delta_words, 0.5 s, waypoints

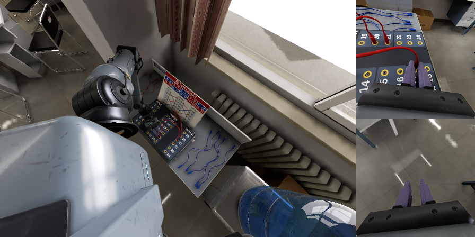R -430 925 -144, -51 86 -9, -29 -7 96, 24. L -147 862 207, 41 56 -72, -87 0 -50, 10. Base. Head 74 69. Camera 1745, 0 93 36, 100 0 0

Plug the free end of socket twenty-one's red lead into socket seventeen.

R right 0 L down 6 tipaway 0 close 10 B500500500
